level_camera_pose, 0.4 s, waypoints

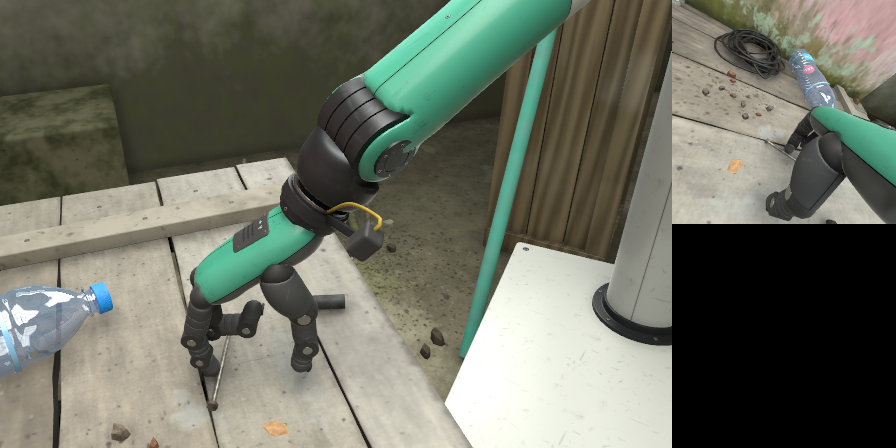R -83 480 506, 6 100 0, -100 6 -2, 47, tips 22 12 153, 21 104 155, 8 54 93. Camera 504, 0 53 85, 100 0 0
R479620376506600500400506498047t500500500i500500500m500500500

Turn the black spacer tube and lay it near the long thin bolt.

R496619376506600500400506498047
